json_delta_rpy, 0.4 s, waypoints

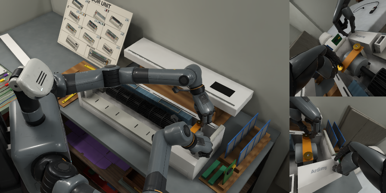R 618 -163 146, 4 17 -99, 97 -23 0, 6, tips 17 30 124, 25 61 125, 6 44 75, -13 40 67. L 703 -20 143, 3 -2 -100, -24 97 -3, 0, tips 5 -42 118, 25 -61 125, 6 -52 122, -14 -43 56. Base. Camera 174 -793 1165, 24 68 -69, 94 -33 0

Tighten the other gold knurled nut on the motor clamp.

{"right": {"position": {"x": -3.4, "y": 0.2, "z": -7.9}, "rotation": {"roll": -0.1, "pitch": 0.3, "yaw": 0.0}, "grip": 0.15, "thumb": {"thumb_x": -3.2, "thumb_y": -7.8, "thumb_z": 0.7}, "index": {"index_x": 0.0, "index_y": 0.2, "index_z": 0.3}, "middle": {"middle_x": 0.0, "middle_y": 0.1, "middle_z": 0.4}, "ring": {"ring_x": 0.0, "ring_y": 0.0, "ring_z": 0.1}}, "left": {"position": {"x": -4.2, "y": 0.5, "z": -0.3}, "rotation": {"roll": 0.6, "pitch": 0.4, "yaw": -0.3}, "thumb": {"thumb_x": 10.6, "thumb_y": -10.7, "thumb_z": -3.7}, "index": {"index_x": -0.9, "index_y": 9.3, "index_z": -4.1}, "middle": {"middle_x": 0.0, "middle_y": 0.5, "middle_z": -2.5}, "ring": {"ring_x": 0.0, "ring_y": 2.0, "ring_z": 4.0}}, "base": {"forward": 0.1, "left": 0.0, "turn_left": -0.1}}
